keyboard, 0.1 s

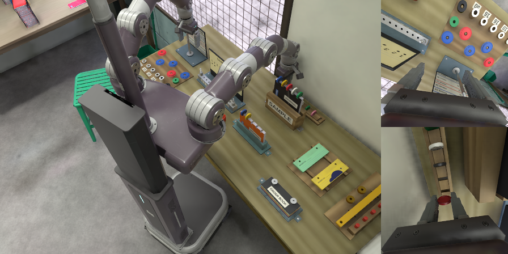R 331 1167 1059, 4 100 2, -81 4 -59, 32. L -121 1052 1288, 0 100 0, -80 0 61, 94. Base. Camera 1239, -9 81 58, 99 11 0

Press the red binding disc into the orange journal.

R> r9 x32
